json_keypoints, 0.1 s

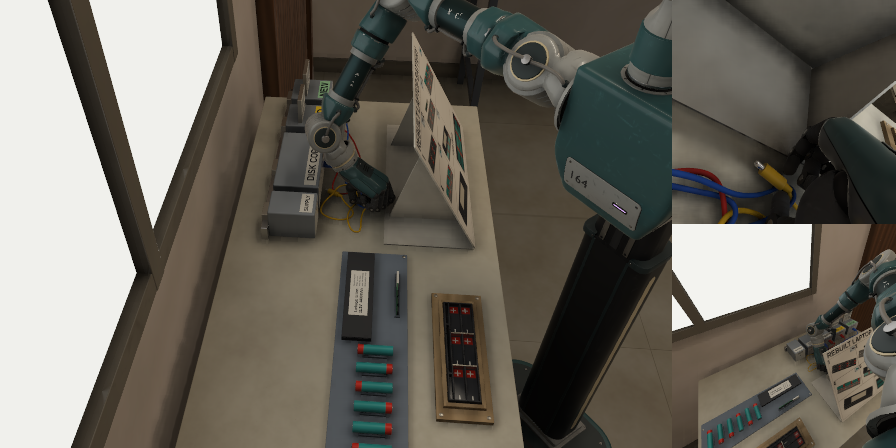R 174 -445 0, 3 3 -100, -66 75 1, 8, tips 17 30 107, 18 63 108, 6 44 75, -10 40 66, -22 39 60. Base. Camera 826 384 1012, -39 -58 -71, -83 55 1
{"arm": {"points": [171.1, -448.7, 120.4, 183.6, -455.4, 0.4, 165.1, -434.3, 0.6], "thumb": [17.4, 30.5, 106.6], "index": [18.0, 63.4, 107.9], "middle": [6.4, 43.7, 74.6], "ring": [-10.2, 40.1, 66.2], "little": [-21.7, 39.3, 60.0]}, "base": [0.0, 0.0, 0.000]}

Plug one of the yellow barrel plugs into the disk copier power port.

{"arm": {"points": [178.7, -443.0, 119.8, 182.8, -453.5, -0.2, 168.2, -435.4, -0.1], "thumb": [17.4, 34.6, 106.6], "index": [18.0, 59.4, 107.9], "middle": [6.4, 43.8, 74.8], "ring": [-10.3, 40.3, 65.6], "little": [-21.5, 39.3, 60.0]}}
